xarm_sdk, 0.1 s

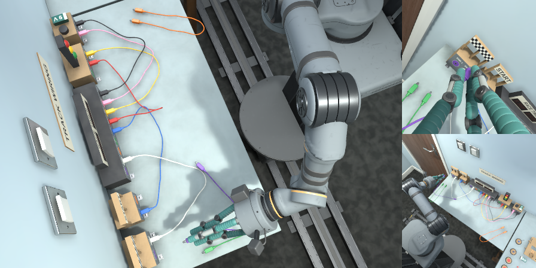R 592 358 174, 88 0 -47, 47 0 88, 14. Base. Camera 575 348 1078, -10 -25 -96, -93 37 0
arm.set_servo_cartesian([592.0, 358.1, 174.1, 118.2, 0.2, 90.2])
arm.set_gripper_position(93)
base.move(0.0, 0.0, 0.0)

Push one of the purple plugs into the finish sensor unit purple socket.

arm.set_servo_cartesian([620.9, 360.0, 126.4, 118.3, -0.2, 90.7])
arm.set_gripper_position(1)
